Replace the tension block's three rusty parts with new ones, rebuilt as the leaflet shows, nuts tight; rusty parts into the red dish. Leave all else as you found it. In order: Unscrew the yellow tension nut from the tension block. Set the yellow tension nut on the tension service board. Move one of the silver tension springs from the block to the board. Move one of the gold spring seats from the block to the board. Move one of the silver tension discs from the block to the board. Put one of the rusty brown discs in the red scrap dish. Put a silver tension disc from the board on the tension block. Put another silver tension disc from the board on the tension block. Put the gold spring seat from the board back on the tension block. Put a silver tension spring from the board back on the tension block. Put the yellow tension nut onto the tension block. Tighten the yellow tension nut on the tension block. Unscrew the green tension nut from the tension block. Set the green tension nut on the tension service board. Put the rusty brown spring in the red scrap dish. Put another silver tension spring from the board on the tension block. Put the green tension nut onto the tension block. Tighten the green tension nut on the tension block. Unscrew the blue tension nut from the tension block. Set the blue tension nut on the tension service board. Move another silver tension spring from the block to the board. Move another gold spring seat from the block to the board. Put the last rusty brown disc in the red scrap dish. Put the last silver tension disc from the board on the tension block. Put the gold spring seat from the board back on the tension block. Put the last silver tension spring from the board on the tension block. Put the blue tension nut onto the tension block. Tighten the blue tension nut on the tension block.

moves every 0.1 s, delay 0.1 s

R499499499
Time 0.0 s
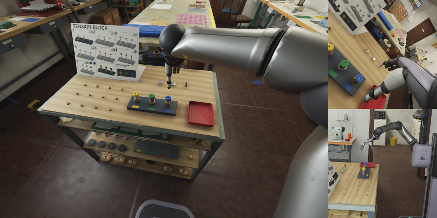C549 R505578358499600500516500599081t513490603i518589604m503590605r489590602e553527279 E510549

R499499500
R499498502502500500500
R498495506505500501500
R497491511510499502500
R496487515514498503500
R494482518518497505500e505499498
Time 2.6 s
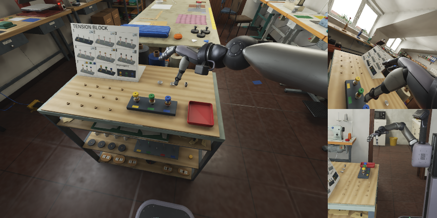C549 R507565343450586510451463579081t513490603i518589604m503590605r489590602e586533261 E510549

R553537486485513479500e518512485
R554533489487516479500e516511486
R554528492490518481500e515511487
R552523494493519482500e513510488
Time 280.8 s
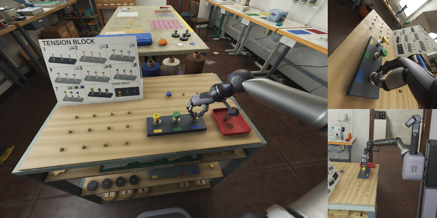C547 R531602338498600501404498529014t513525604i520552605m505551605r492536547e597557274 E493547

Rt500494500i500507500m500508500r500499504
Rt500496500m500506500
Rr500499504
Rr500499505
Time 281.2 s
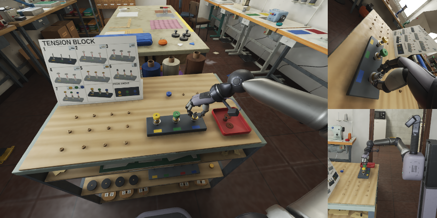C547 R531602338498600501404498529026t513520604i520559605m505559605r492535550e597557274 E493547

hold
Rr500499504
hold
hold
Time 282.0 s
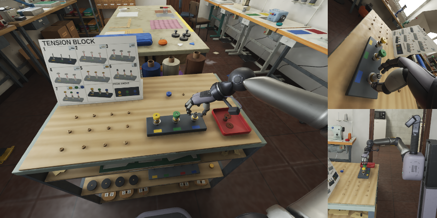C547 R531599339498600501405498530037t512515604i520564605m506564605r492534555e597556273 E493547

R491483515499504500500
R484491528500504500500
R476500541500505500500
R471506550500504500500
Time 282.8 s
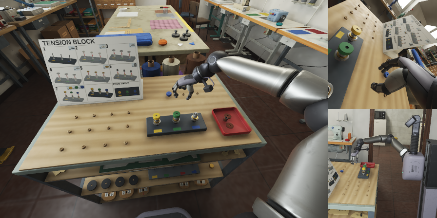C547 R516599365498600500408499540038t512514604i520564605m506565605r492534555e575548294 E493547

R472517549501505500500
R475517543501504500500
R480516534501504500500
R485515525501504500500
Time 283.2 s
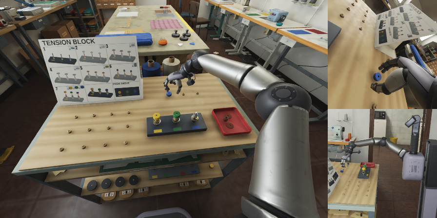C547 R507605381498600500410499544038t512514604i520564605m506565605r492534555e560554305 E493547

R491512516501504500500
R494509509
R497505504
hold
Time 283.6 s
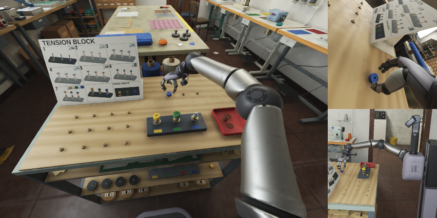C547 R505608385498600500412498547038t512514604i520564605m506565605r492534555e555558308 E493547

hold
hold
R499504498
R499509498
R499513498
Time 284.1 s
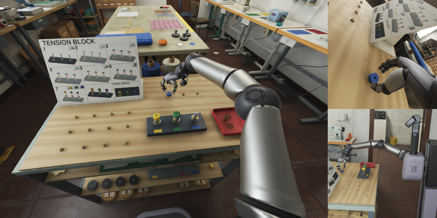C547 R505610385498600501412498547038t512514604i520564605m506565605r492534555e555558308 E493547

R500512499
R500508499
R500505499
hold
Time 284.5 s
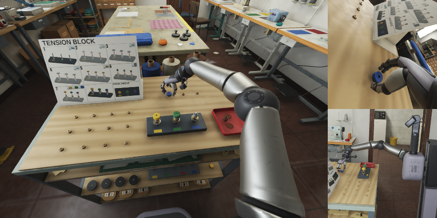C547 R505613385498600501412498547038t512514604i520564605m506565605r492534555e555560308 E493547

hold
hold
Rt500508500i500495500m500492500
R499499499t500510500m500490500
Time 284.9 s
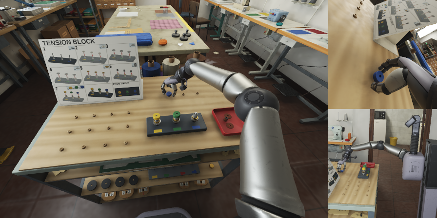C547 R505614385498600501412498547036t513515604i520564605m506564605r492534555e555560308 E493547

Rt500505500i500495500m500495500
Rt500503500i500495500m500495500
Rt500498500i500495500m499500500
Rt500501500i499500500m499498500
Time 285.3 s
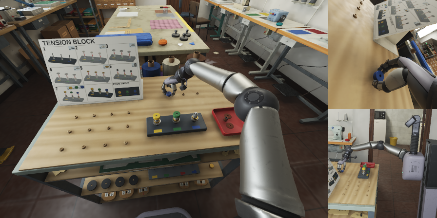C547 R505614385498600501412498547025t512520604i520556605m505557605r492534555e555560308 E493547

Rt501507498i499499499m499497498r500500499
Rt501513497i499496499m500494498r500500497
Rt501513497m500494498
R499498499i500494499m500493498
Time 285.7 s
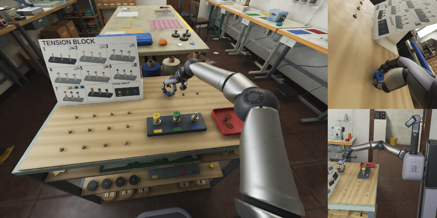C547 R505614385498600501412498547022t513522604i520557605m505557605r492534553e555560308 E493547

R499496499t500512497m500492497r500500498
R499494499i499494498r500500498
R499493499t500510498i499495499m500493498r500500498
R499491499t500508498i499497499m500494498r500500498
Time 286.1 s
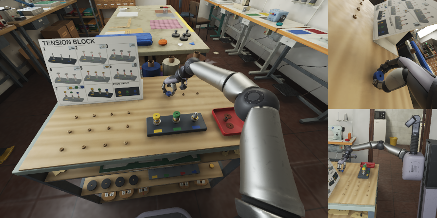C547 R505613385498600501412498547021t513522604i520556605m505556605r492534551e555559308 E493547

R501488496500498500500r500500498
R504483491500494500500r500501498e509497496
R509479481500489500500t501509498r500501498
R516476469500483500500
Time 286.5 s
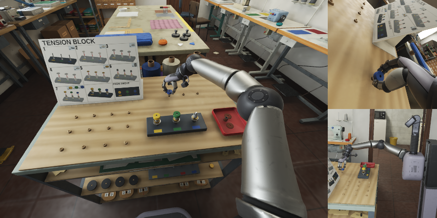C547 R506608383498600500409498542022t512522604i519556605m505556605r492534548e558558307 E493547

R521474458500480500500
R525474451500477500500t501511497i500496499r500501499
R527476448500476500500t501512497m500493498
R528478446500476500500t501514497i500495499
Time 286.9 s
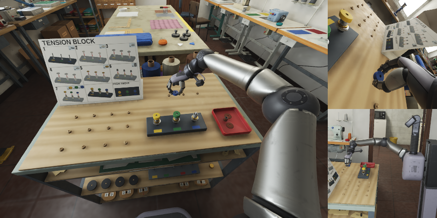C547 R516599366498600501401498514021t513522604i520556605m506556605r492536547e571553300 E493547

R528480446499476500500i499495499r500501500
R527482447499476500500m499492497
R525486450499476500500t501512497
R523490455499476500500
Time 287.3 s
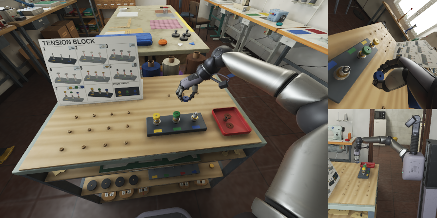C547 R525593349498600500401498487021t513523604i520556605m505556605r492536547e582552291 E493547

R520495462499476500500
R516500470499476500500
R510504479499479500500
R505507488499485499500
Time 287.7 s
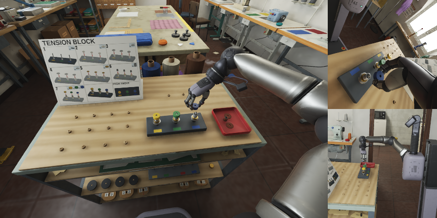C547 R530593340498600499407497463021t513523604i520556605m505556605r492536547e587554287 E493547

R501506494500491499500t500510497i500495499m500493498
R500504498t499508498i500496499m500494498
R499501499500498500500
Rt500509498i499497499
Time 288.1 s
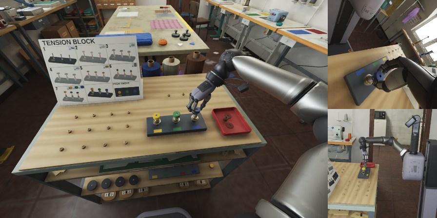C547 R531595338498600499410498456022t512522604i520556605m505556605r492536547e587554287 E493547

hold
hold
R500501499
R500502499
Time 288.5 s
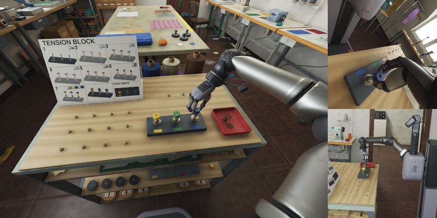C547 R531595338498600499410498456022t512522604i519556605m505556605r492536547e587555287 E493547

R500503499
hold
R499502499
R499503499e502505501
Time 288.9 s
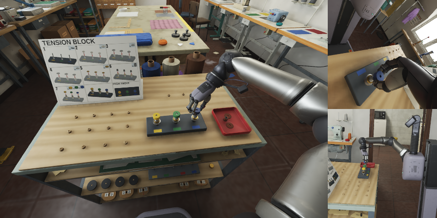C547 R531596338498600499410498456022t512522604i519556605m505556605r492536547e587555287 E493547

hold
hold
hold
hold
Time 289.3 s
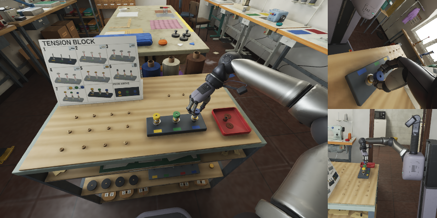C547 R531597338498600499410498456022t512522604i519556605m505556605r492536547e587556288 E493547

R499502500501500499500
R499504500501504498500
R499504500501522498500
R499501499500543499500
R499500499500559499500
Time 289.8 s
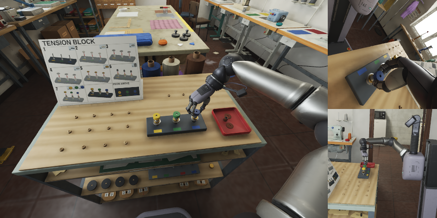C547 R531598338500600500403500476022t512522604i520556605m505556605r492536547e591557284 E493547

R499500500500565500500t501511497i500496499
R499500500501566501500t501512497i500495499m500493498e523509464
R499499500501563501500t501510497i500496499m500494498
R499499500501546502500t500503499i499499499m500497499
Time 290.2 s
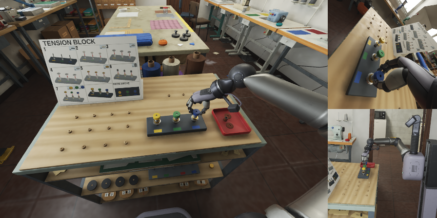C547 R531598338501600500413501550021t512523604i520556605m505557605r492536547e599558272 E493547

Rt500499500i499501500m500501500
Rt500498500i499502500m500502500
Rt500497500i500503500m500503500
Rt500496500i500504500m500504500
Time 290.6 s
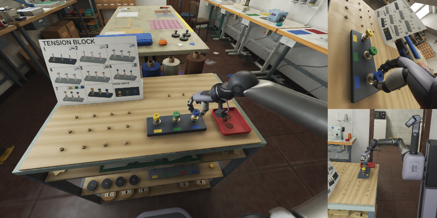C547 R531598338499600500426500567027t512520604i520559605m505559605r492536547e600559270 E493547

Rt500494500i500507500m500506500r500499503
Ri500505501r500498505
Rr500498506
Rr500499505
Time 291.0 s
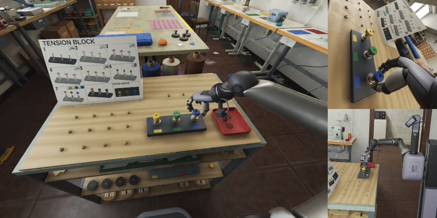C547 R531598338500600500426500567037t512515604i520564605m505564605r492534552e600559270 E493547

Rt501499500
Rr500500502
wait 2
R488498500
R477497501
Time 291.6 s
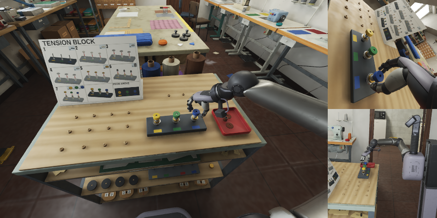C547 R531598338500600500426500567038t513514604i520564606m505565605r492534555e599558270 E493547

R472497505
R475498511
R485499519
R496500524t498505500
